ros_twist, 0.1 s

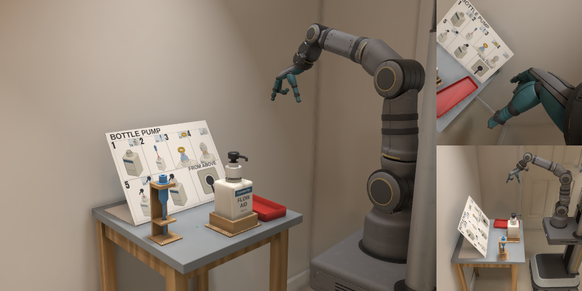R 457 -89 1164, 0 0 -100, 100 0 0, 62, tips 13 -10 103, 14 89 104, 5 39 72. Base. Camera -284 938 1263, 70 -69 -20, -70 -71 0

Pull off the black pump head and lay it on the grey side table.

twist: {linear: {x: 0.000, y: 0.000, z: 0.000}, angular: {x: 0.00, y: 0.00, z: 0.00}}
gripper: {position: 0.061}
thumb: {thumb_x: 0.000, thumb_y: 0.000, thumb_z: 0.000}
index: {index_x: 0.000, index_y: 0.000, index_z: 0.000}
middle: {middle_x: 0.000, middle_y: 0.000, middle_z: 0.000}
cmd_vel: {linear: {x: 0.000, y: 0.000}, angular: {z: 0.00}}
